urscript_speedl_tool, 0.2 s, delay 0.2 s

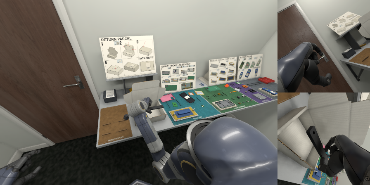R 80 514 427, 62 77 15, -22 -1 98, 8, tips 17 31 106, 18 64 108, 6 45 63, -10 43 56, -22 42 51. L -441 490 120, 12 57 81, -8 82 -57, 42, tips 15 -8 118, 15 -86 119, 7 -44 74, -10 -40 66, -21 -39 60. Base. Head -30 40. Camera 663, 0 64 76, 100 0 0

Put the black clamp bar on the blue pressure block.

speedl(in_tool([-0.150, -0.008, 0.164, -0.02, 0.01, -0.05]), a=5) # right
rq_move(255) # right
set_thumb([0.000, 0.000, 0.000]) # right
set_index([0.000, 0.000, 0.000]) # right
set_middle([0.000, 0.000, 0.000]) # right
set_ring([0.000, 0.000, 0.000]) # right
set_little([0.000, 0.000, 0.000]) # right
speedl(in_tool([0.001, -0.001, 0.000, 0.00, 0.00, 0.00]), a=5) # left
rq_move(143) # left
set_thumb([0.000, 0.000, 0.000]) # left
set_index([0.000, 0.000, 0.000]) # left
set_middle([0.000, 0.000, 0.000]) # left
set_ring([0.000, 0.000, 0.000]) # left
set_little([0.000, 0.000, 0.000]) # left
set_base([0.000, 0.000, 0.00])
set_head([0.00, 0.00])
